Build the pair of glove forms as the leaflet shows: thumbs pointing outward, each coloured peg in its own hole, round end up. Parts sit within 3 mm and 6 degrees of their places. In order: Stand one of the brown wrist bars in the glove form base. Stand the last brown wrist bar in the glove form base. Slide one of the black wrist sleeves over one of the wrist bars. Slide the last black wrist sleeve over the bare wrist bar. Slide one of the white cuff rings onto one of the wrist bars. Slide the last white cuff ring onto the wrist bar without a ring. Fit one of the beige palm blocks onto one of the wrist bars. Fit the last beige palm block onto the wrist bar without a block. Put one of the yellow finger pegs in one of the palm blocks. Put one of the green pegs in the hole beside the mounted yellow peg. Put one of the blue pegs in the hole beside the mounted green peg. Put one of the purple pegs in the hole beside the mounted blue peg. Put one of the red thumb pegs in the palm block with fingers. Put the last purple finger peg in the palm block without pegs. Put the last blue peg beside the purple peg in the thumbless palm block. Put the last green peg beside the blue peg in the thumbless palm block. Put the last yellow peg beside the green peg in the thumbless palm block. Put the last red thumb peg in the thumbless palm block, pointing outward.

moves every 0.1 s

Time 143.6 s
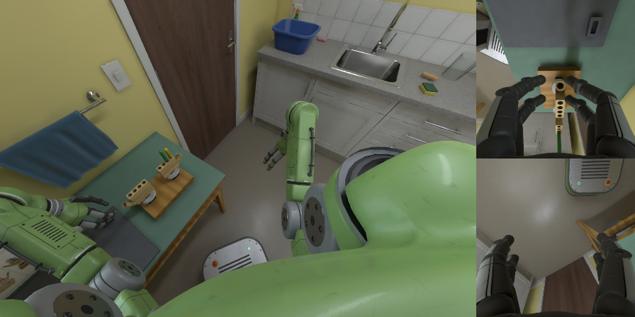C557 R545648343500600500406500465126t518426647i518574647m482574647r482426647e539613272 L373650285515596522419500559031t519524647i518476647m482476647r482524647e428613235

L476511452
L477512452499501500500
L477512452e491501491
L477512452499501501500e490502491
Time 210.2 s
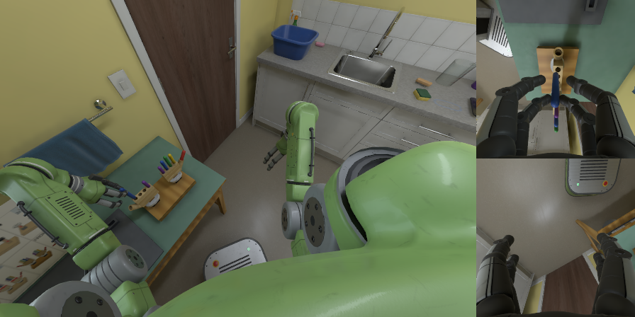C557 R545648343500600500406500465126t518426647i518574647m482574647r482426647e539613272 L385645305514597520418500557031t519524647i518476647m482487648r482513648e427614242

L517503531e500502513
L511507519
L505506509
hold
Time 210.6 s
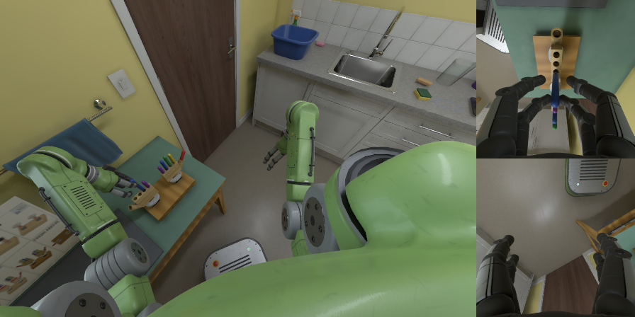C557 R545648343500600500406500465126t518426647i518574647m482574647r482426647e539613271 L389647313515597521418500557031t519524647i518476647m482487648r482513648e427615246

L500500499
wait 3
L500500499
hold
hold
L500499498
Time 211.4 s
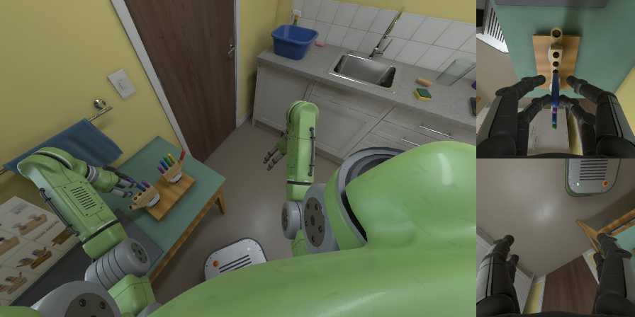C557 R545648343500600500406500465126t518426647i518574647m482574647r482426647e539613271 L388647313515597521418500557031t519524647i518476647m482487648r482513648e427615246

hold
hold
L500502500
L500505500
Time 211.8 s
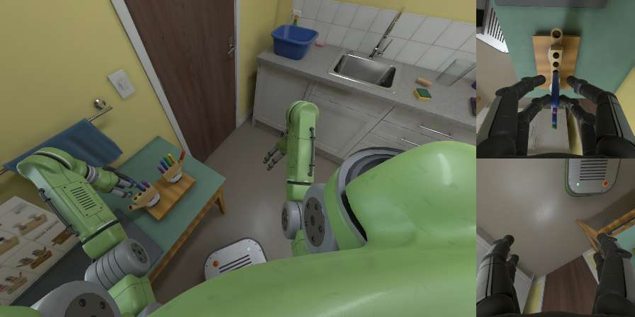C557 R545648343500600500406500465126t518426647i518574647m482574647r482426647e539613272 L388648313515597521418500557031t519524647i518476647m482487648r482513648e427615246

L501507500500500499500
L501507500
L500507499
L500508499
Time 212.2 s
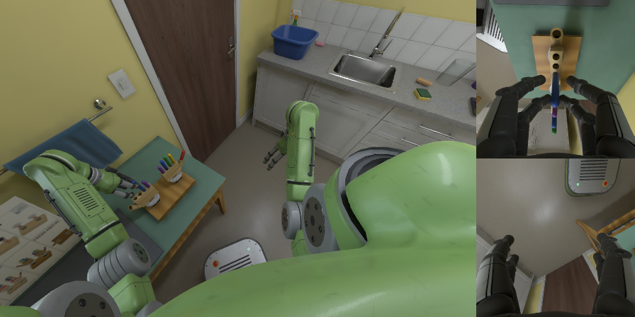C557 R545648343500600500406500465126t518426647i518574647m482574647r482426647e539613271 L388651313516597521418501557031t519524647i518476647m482487648r482513648e427617246

L501510499
L501512499
L500508499
hold
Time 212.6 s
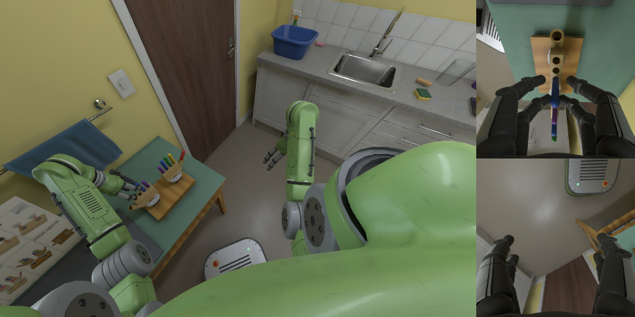C557 R545648343500600500406500465126t518426647i518574647m482574647r482426647e539613272 L388655313516597521418501557031t519524647i518476647m482487648r482513648e427620245

hold
Lm500492500r500508500
Lm500494499r500506499
Lm500494499r500506499
Lm500492500r500508500
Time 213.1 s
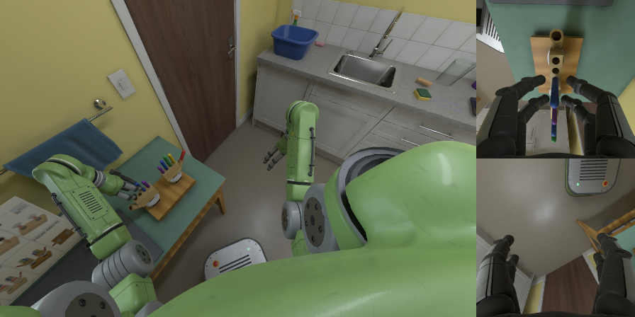C557 R545648343500600500406500465126t518426647i518574647m482574647r482426647e539613272 L388655313515597521418501557031t519524647i518476647m482482647r482518647e427620245

hold
Lm500496500
hold
hold
hold
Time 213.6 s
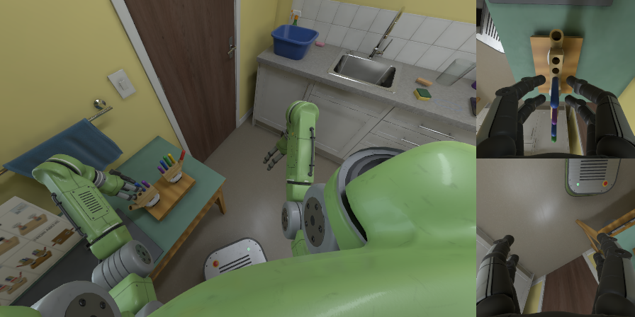C557 R545648343500600500406500465126t518426647i518574647m482574647r482426647e539613272 L388655313515597521418501557031t519524647i518476647m482476647r482524647e427620245

L501490499
L500482498
L498482496500499500500
L495488491500498500500
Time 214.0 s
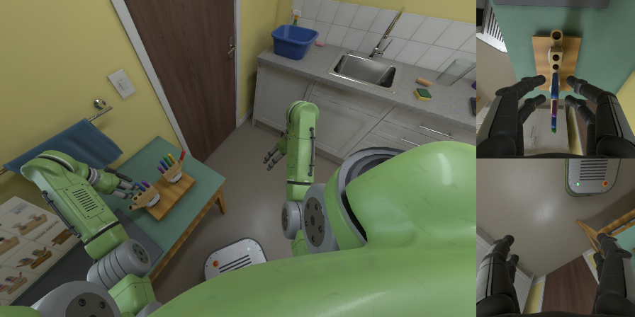C557 R545648343500600500406500465126t518426647i518574647m482574647r482426647e539613271 L388649312515597521417501556031t519524647i518476647m482476647r482524647e427617246

L488496479499495500500
L481502468500492500500
L475506459500489500500
L473508454500488500500
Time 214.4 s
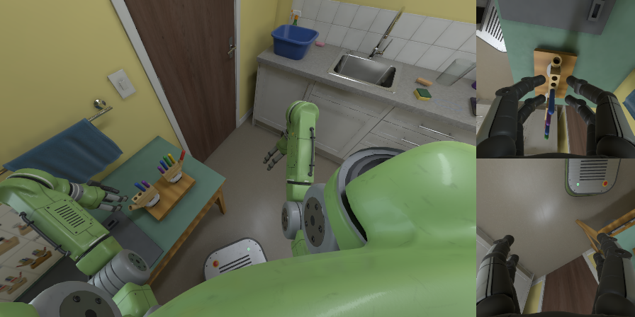C557 R545648343500600500406500465126t518426647i518574647m482574647r482426647e539613272 L379651298512596523411501545031t519524647i518476647m482476647r482524647e428617240

L472508453499487500500
L472508453499485500500
L473509453499485501500
L474509453499485501500
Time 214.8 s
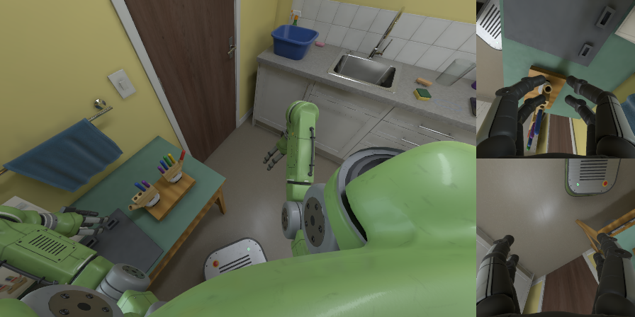C557 R545648343500600500406500465126t518426647i518574647m482574647r482426647e539613272 L367655278507597525403501525031t519524647i518476647m482476647r482524647e428620234

L475509452499484500500
L474508452500483500500
L475509452500483500500
L475509451499483501500
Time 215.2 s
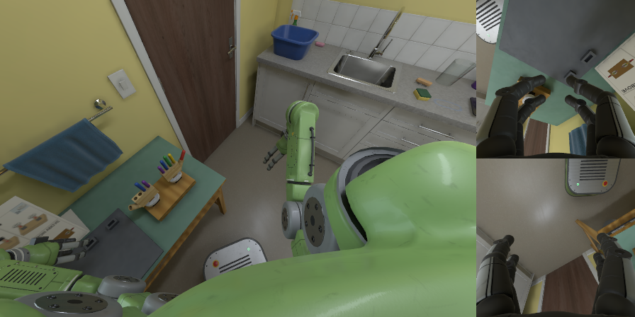C557 R545648343500600500406500465126t518426647i518574647m482574647r482426647e539613272 L355658258501596527400501500031t519524647i518476647m482476647r482524647e427622229

L476509451499483501500
L476509451499482501500
L477509452499482500500
L477509451499483500500
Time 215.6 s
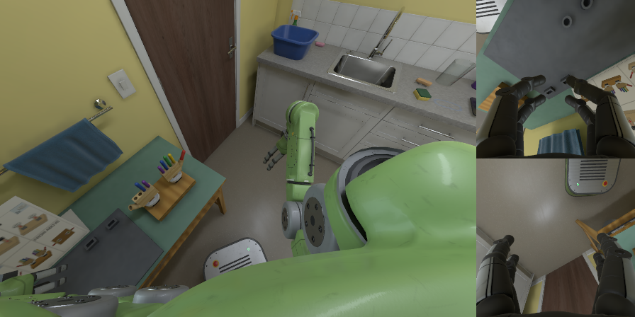C557 R545648343500600500406500465126t518426647i518574647m482574647r482426647e539613272 L345663237495596526403501475031t519524647i518476647m482476647r482524647e423624225

L477509451499483501500
L478508451499483501500
L478508450499483501500
L479508451499483501500
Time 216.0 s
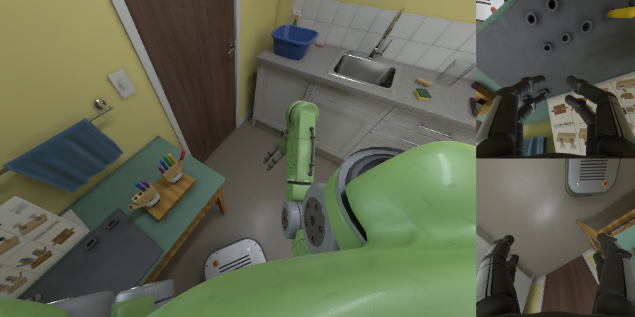C557 R545648343500600500406500465126t518426647i518574647m482574647r482426647e539613272 L335667216488597523413501451031t519524647i518476647m482476647r482524647e416625219

L479509451499483501500
L479509450499483501500
L480509450500484501500
L481510451499485501500
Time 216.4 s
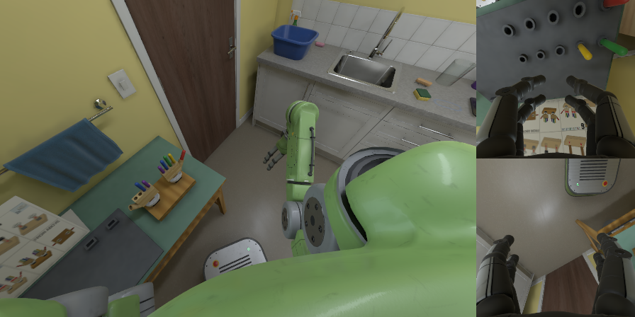C557 R546648343500600500406500465126t518426647i518574647m482574647r482426647e540613272 L327670198484597520425501434031t519524647i518476647m482476647r482524647e408624211

L481510450499486501500
L481510451499486501500
L482509453499487501500
L484510456499489501500
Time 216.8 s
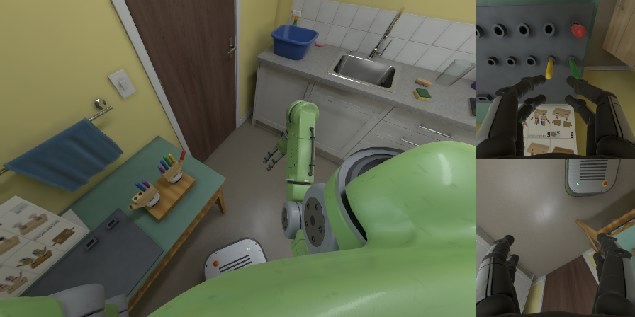C557 R546648344500600500406500465126t518426647i518574647m482574647r482426647e540613272 L318676174480597516441501419031t519524647i518476647m482476647r482524647e399620201

L488509466499492501500
L492507477499495501500
L496503489499497501500
hold
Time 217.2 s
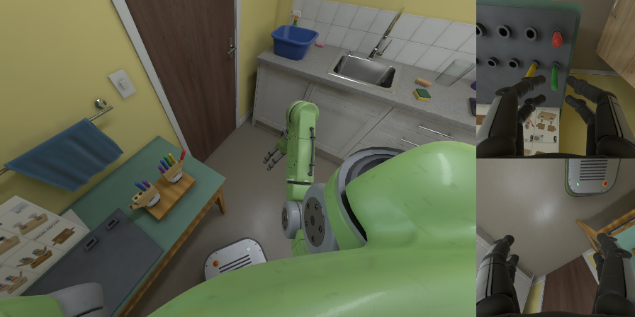C557 R546648344500600500406500465126t518426647i518574647m482574647r482426647e540613273 L315679166478597514447501415031t519524647i518476647m482476647r482524647e395616196

hold
L501499501
hold
hold
hold
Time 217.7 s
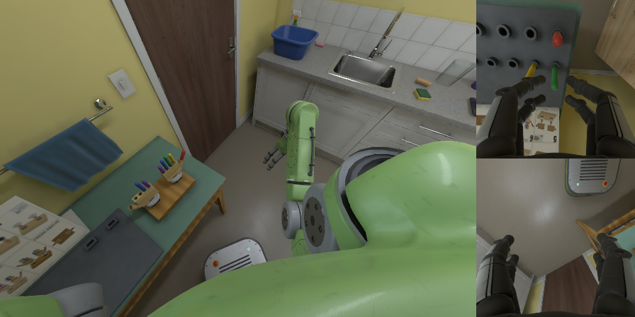C557 R546648344500600500406500465126t518426647i518574647m482574647r482426647e540613272 L314679166478597514447500415031t519524647i518476647m482476647r482524647e395617196

L501499501
hold
hold
hold
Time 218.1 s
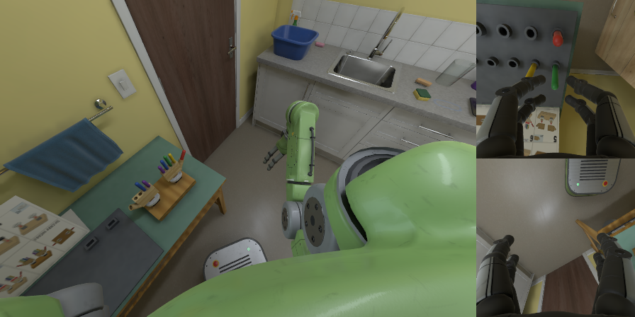C557 R546648344500600500406500465126t518426647i518574647m482574647r482426647e540613272 L314679166478597514447500415031t519524647i518476647m482476647r482524647e395617196

L501505500
L501511500
L502515500
L502516500
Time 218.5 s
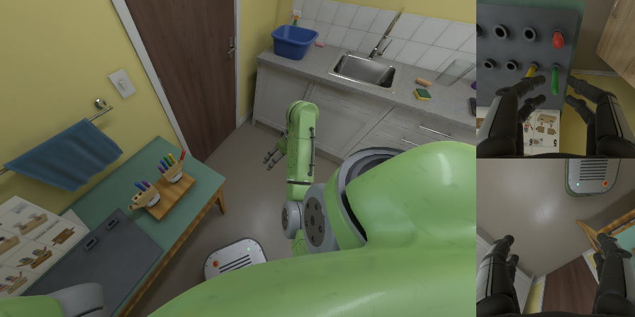C557 R546648344500600500406500465126t518426647i518574647m482574647r482426647e540613272 L314683166478597514447500415031t519524647i518476647m482476647r482524647e395617196

L502516500
L502513500
L502507500
hold
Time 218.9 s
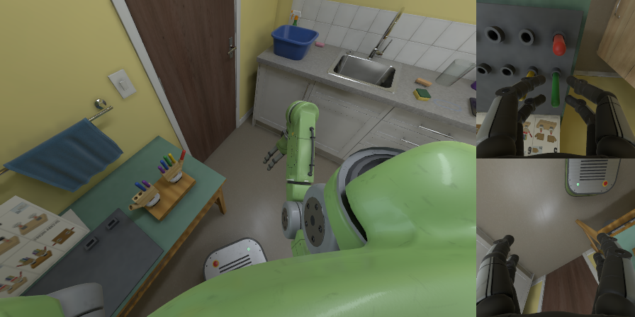C557 R546648344500600500406500465126t518426647i518574647m482574647r482426647e540613272 L315689166478597514447500415031t519524647i518476647m482476647r482524647e395618196

hold
hold
Lm500508500r500492500
hold
Lm500508500r500492500
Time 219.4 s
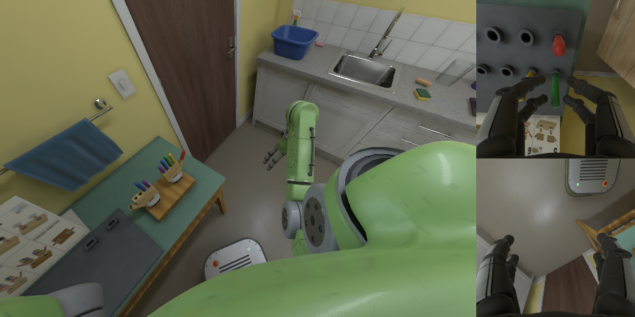C557 R546648344500600500406500465126t518426647i518574647m482574647r482426647e540613272 L315689166478597514447500415032t519524647i518476647m482481647r482519647e395619196

Lm500508499r500492499
hold
Lm500504500r500496500
Lm500506499r500494499
Lm500508499r500492499
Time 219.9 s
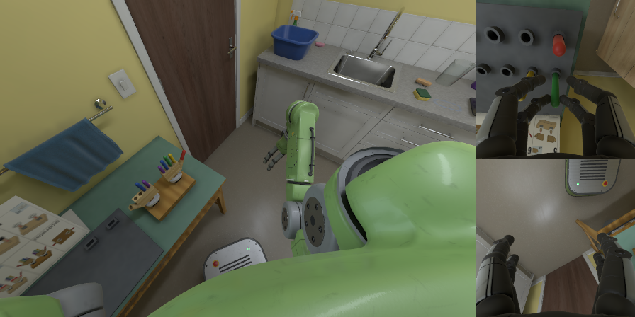C557 R546648344500600500406500465126t518426647i518574647m482574647r482426647e540613272 L315689166478597514447500415031t519524647i518476647m482486647r482514648e395619196

Lm500510497r500490497
Lm500512496r500488496
Lm500513495r500487495
hold
L501498500
L500490500
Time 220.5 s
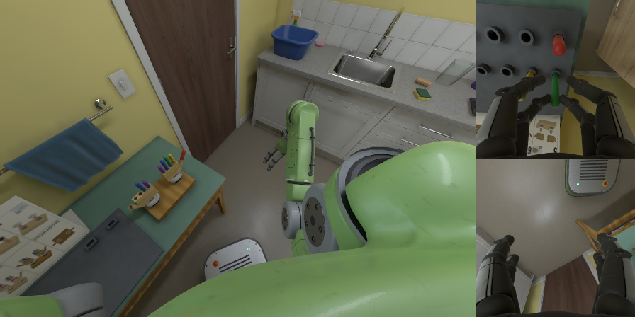C557 R546648344500600500406500465126t518426647i518574647m482574647r482426647e540613272 L315689166478597514447500415031t519524647i518476647m482487648r482513648e395619196

L500479500
L501466502500501500500
L503458505
L504453510500502500500
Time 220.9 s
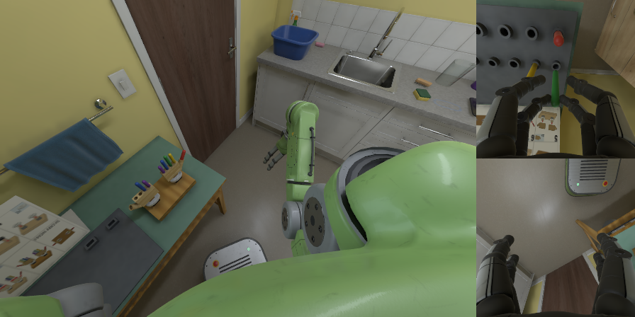C557 R546648344500600500406500465126t518426647i518574647m482574647r482426647e540613272 L315676167478597514446499416031t519524647i518476647m482487648r482513648e396617197

L507454516500504499500
L509458524500506499500
L511461531501508499500
L515467538501510499500
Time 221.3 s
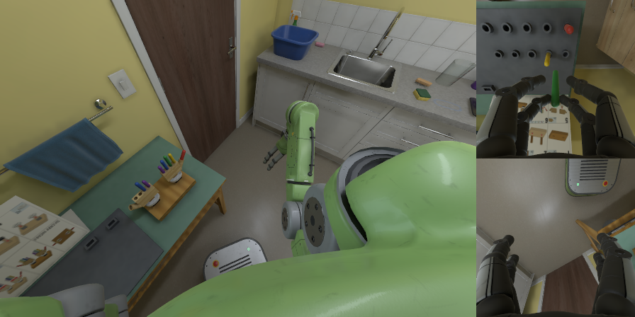C557 R546648344500600500406500465126t518426647i518574647m482574647r482426647e540613272 L318658176479597515440499420032t519524647i518476647m482487648r482513648e399615201

L517471543501512499500
L519476548501514499500
L520480550501515499500
L521485550501516499500
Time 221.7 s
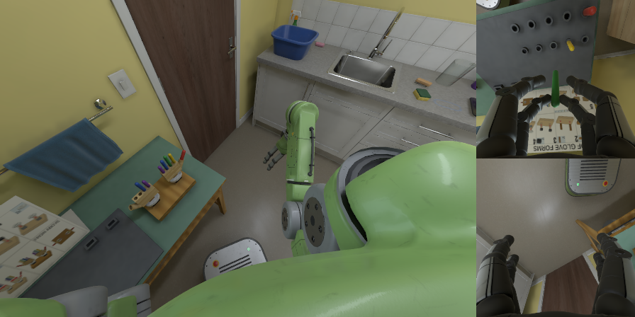C557 R546648343500600500406500465126t518426647i518574647m482574647r482426647e540613272 L326647196482597518426499433032t519524647i518476647m482487648r482513648e405615210

L521488551501517499500
L522491552501518499500
L523493552501519499500
L524495551501519499500
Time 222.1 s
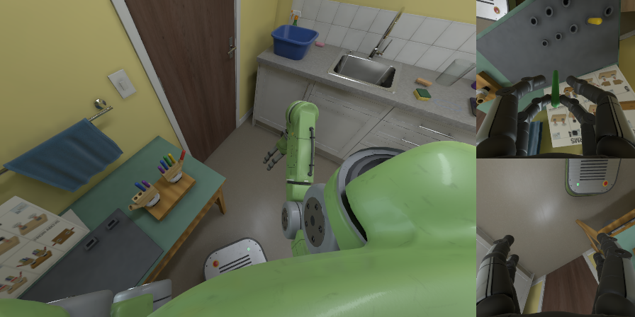C557 R545648343500600500406500465126t518426647i518574647m482574647r482426647e540613272 L335643218487597522411499454032t519524647i518476647m482487648r482513648e412613218

L524496551500519499500
Re500501500 L525498551500520499500e519491516
L525499551501520499500
L526500550501520499500
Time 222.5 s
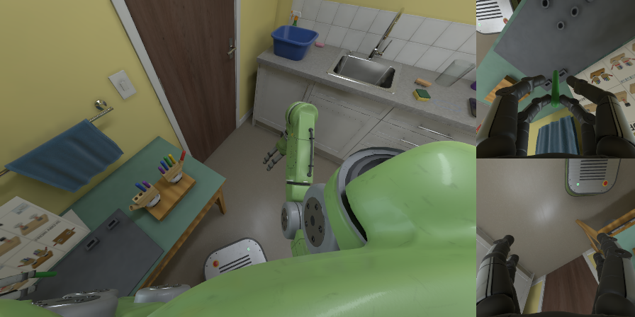C557 R545649343500600500406500465126t518426647i518574647m482574647r482426647e539614272 L345643239495597524402500480032t519524647i518476647m482487648r482513648e420612225

L526501550501519500500
L526500550501519500500e509505511
L527500549501519499500e507504511
L528501549501518499500e506502511
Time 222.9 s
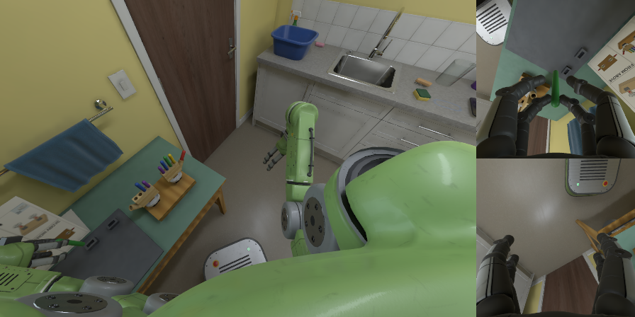C557 R545648343500600500406500465126t518426647i518574647m482574647r482426647e539614272 L357643261502597525400500508032t519524647i518476647m482487648r482513648e425613230

L528500548501518499500e505500511
L528501548501518500500e503500511
L528501548501517500500e502501512
L529501548501516499500e501501513
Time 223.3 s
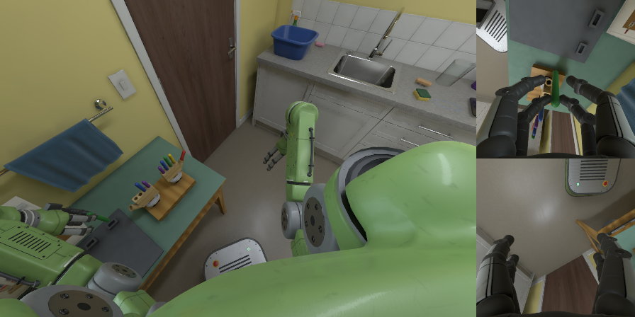C557 R545648343500600500406500465126t518426647i518574647m482574647r482426647e539614272 L369644282508597523406500534032t519524647i518476647m482487648r482513648e427613235

L529501547501515499500
L529501545501513500500
L527502541501512500500
L521502532501509500500
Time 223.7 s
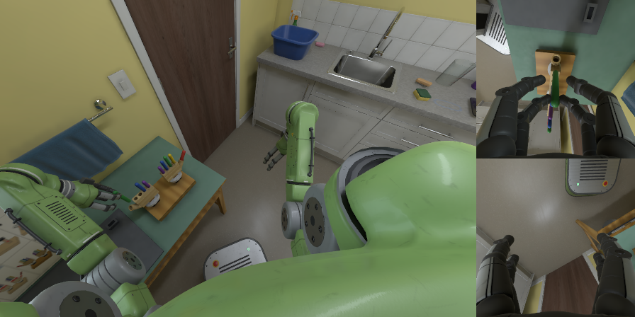C557 R545648343500600500406500465126t518426647i518574647m482574647r482426647e539614272 L381645301513597521415500552032t519524647i518476647m482487648r482513648e427613242

L515503522501506500500
L508502511
hold
hold
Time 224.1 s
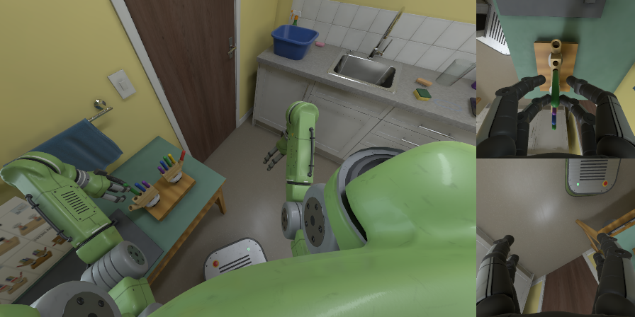C557 R545648343500600500406500465126t518426647i518574647m482574647r482426647e539613271 L385646308514597521418500557032t519524647i518476647m482487648r482513648e426614244

hold
hold
hold
hold
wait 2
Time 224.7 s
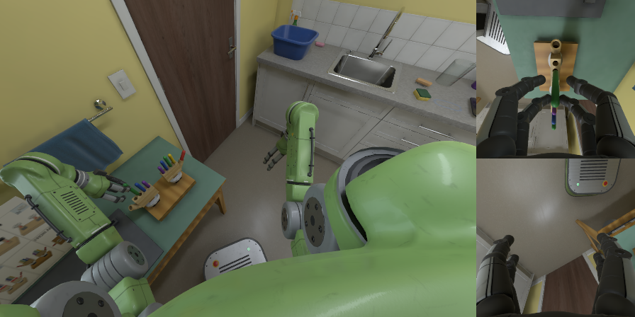C557 R545648343500600500406500465126t518426647i518574647m482574647r482426647e539613272 L385646307514597521417500556032t519524647i518476647m482487648r482513648e426615244

L501501499501500499500
L501502499e501500498
L501502499501500499500
L501503499
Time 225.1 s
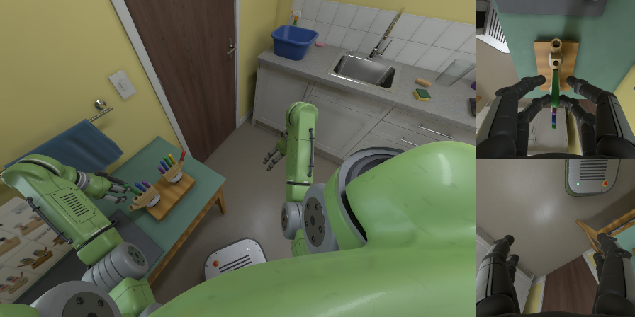C557 R545649343500600500406500465126t518426647i518574647m482574647r482426647e539614272 L385647308516596522417500556032t519524647i518476647m482487648r482513648e427615244

L501505499
L501506499
L500507499
L501508499
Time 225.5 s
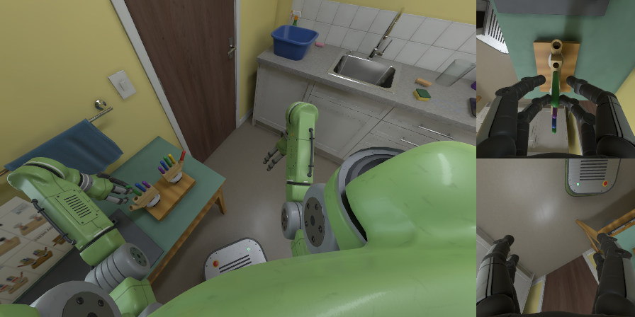C557 R545649343500600500406500465126t518426647i518574647m482574647r482426647e539614272 L385650307516596522417501556032t519524647i518476647m482487648r482513648e427617243

L501510499
L501512499
L500508499
hold
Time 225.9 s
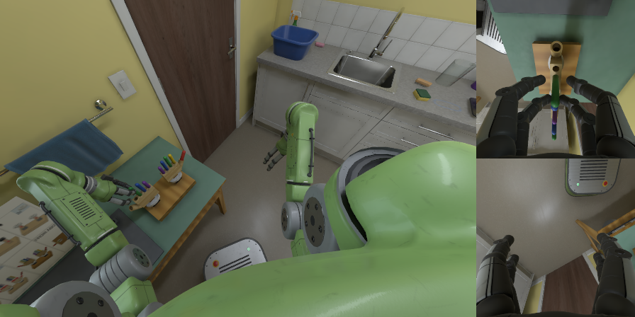C557 R545649343500600500406500465126t518426647i518574647m482574647r482426647e539614272 L385654308516596522417501556032t519524647i518476647m482487648r482513648e427620243

hold
hold
Lm500493499r500507499
Lm500494499r500506499
Lm500494499r500506499
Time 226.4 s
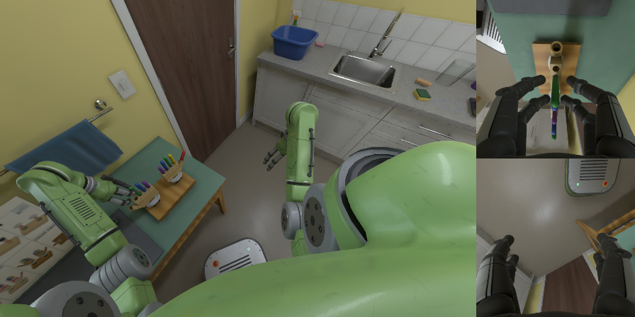C557 R545649343500600500406500465126t518426647i518574647m482574647r482426647e539614272 L385654308516596522417500556032t519524647i518476647m482483647r482518647e427620243

Lm500491500r500509500
Lm500493500r500507500
Lm500496500r500504500
hold
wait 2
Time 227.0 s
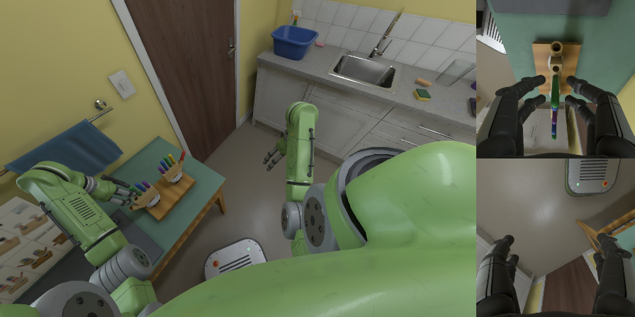C557 R545649343500600500406500465126t518426647i518574647m482574647r482426647e539614272 L385654308516596522417500556032t519524647i518476647m482476647r482524647e427620243

L501491499
L500482499
L499481497
L497486492500499500500
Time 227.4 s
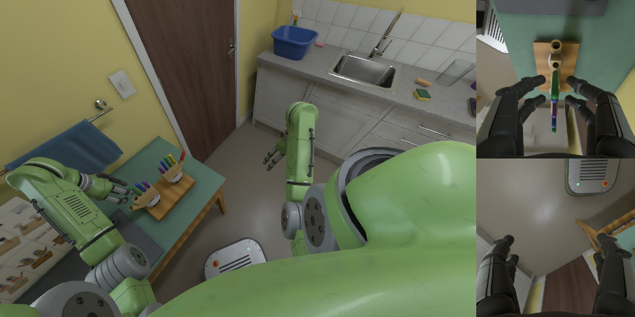C557 R545649343500600500406500465126t518426647i518574647m482574647r482426647e539614272 L385649307516596522417500556032t519524647i518476647m482476647r482524647e427616243

L493494482500497500500
L487502471500495500500
L482508460500494500500
L479510454500492500500
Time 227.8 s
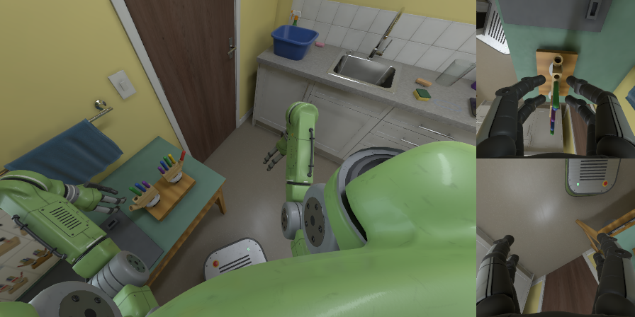C557 R545649343500600500406500465126t518426647i518574647m482574647r482426647e539614272 L379649296514596524414500551032t519524647i518476647m482476647r482524647e428616238

L478511452500491500500
L478511452499491500500
L478512452499490500500
L477512452499489500500
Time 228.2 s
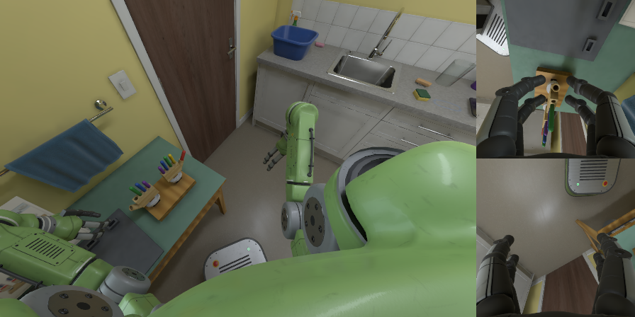C557 R545649343500600500406500465126t518426647i518574647m482574647r482426647e539614272 L371653279512596526408500540032t519524647i518476647m482476647r482524647e430618232

L478511452499489500500
L478511452499489501500
L478512451499489501500
L478512452499489500500
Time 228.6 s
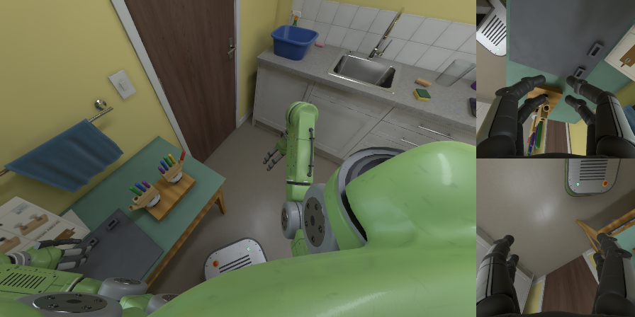C557 R545649343500600500406500465126t518426647i518574647m482574647r482426647e539614272 L360659256507596527403500523032t519524647i518476647m482476647r482524647e429620228

L477511452499489500500
L478511452499488501500
L478512452499488501500
L478512452498488501500
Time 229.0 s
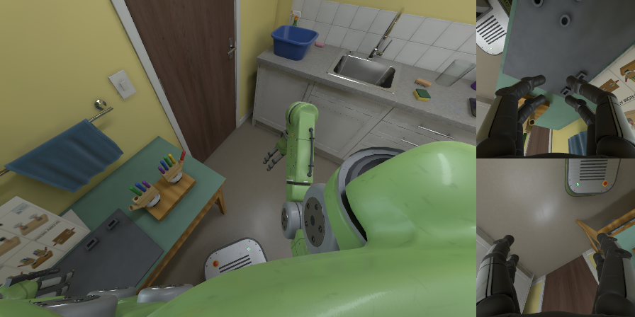C557 R545649343500600500406500465126t518426647i518574647m482574647r482426647e539614272 L351663238503596528400500508032t519524647i518476647m482476647r482524647e423621224

L478511452498489501500
L478511452499489500500
L478512452499489500500
L478512453499489501500
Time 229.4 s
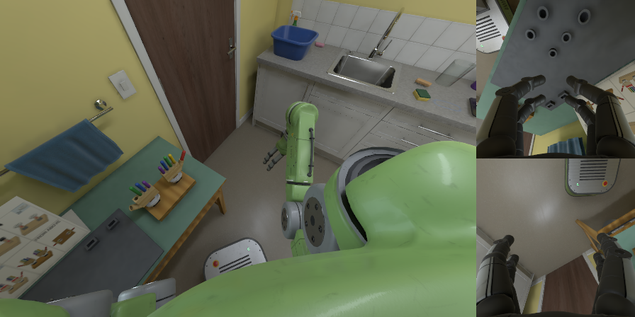C557 R545649343500600500406500465126t518426647i518574647m482574647r482426647e539614272 L340669215498596527401501490032t519524647i518476647m482476647r482524647e415622217

L478512453499489501500
L478512453499489501500
L478512453499490501500
L478513453499491501500
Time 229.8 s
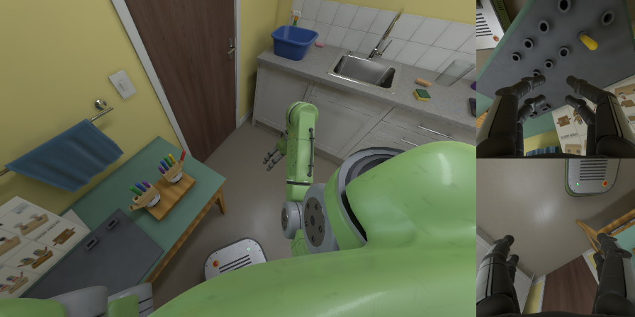C557 R546649343500600500406500465126t518426647i518574647m482574647r482426647e540614272 L332674198495596526403501476032t519524647i518476647m482476647r482524647e405621208

L479513455499492501500
L481512459499492501500
L485511469498494501500
L490509480498496501500
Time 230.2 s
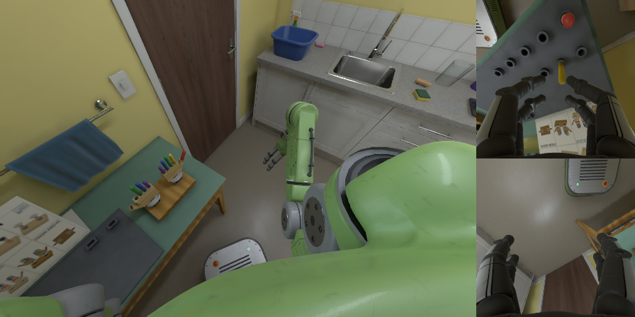C557 R546649344500600500406500465126t518426647i518574647m482574647r482426647e540614272 L323680180492596525406502465032t519524647i518476647m482476647r482524647e396616199

L496505491
L499500498
hold
L500499500500500501500
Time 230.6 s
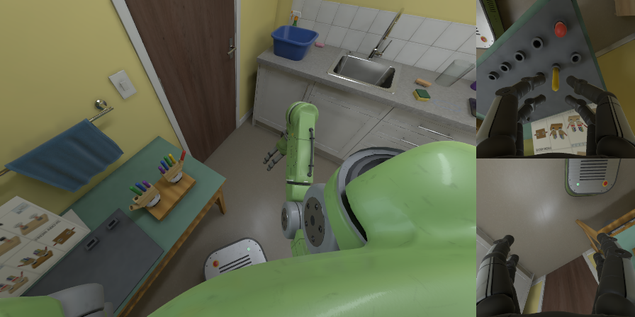C557 R546649344500600500406500465126t518426647i518574647m482574647r482426647e540614272 L321682176491597524407501463032t519524647i518476647m482476647r482524647e395615198

hold
hold
hold
hold
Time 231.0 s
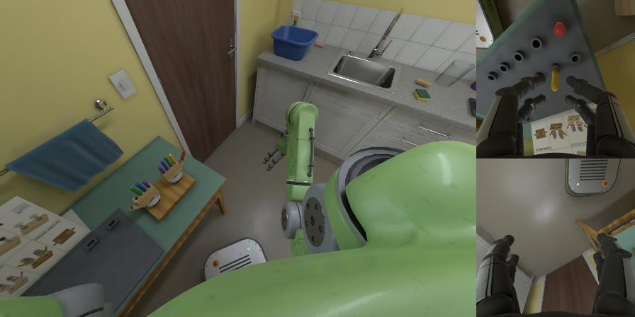C557 R546649344500600500406500465126t518426647i518574647m482574647r482426647e540614272 L321682176491597524407500463032t519524647i518476647m482476647r482524647e395616198

L502499501
L502498502
hold
hold
